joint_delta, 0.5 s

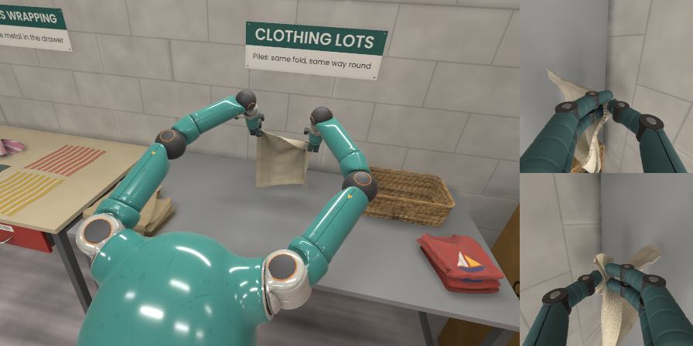R joints 130 62 -75 65 -96 70 29, 763 -231 293, 66 8 -75, -74 -6 -67, 2, tips 0 -13 146, 12 6 144, -12 7 145. L joints 143 28 -85 38 -94 72 43, 764 -5 323, 67 -6 -74, 74 0 67, 0, tips 0 6 145, 12 0 145, -12 -5 147. Torso joints 362. Base. Camera -377 -259 828, 84 18 -52, 23 -97 4

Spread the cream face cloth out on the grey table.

R479504483529471480434498t500527485i500485492m500481491 L486524493555489487534500t500474483i500517490m500523488 B500500500
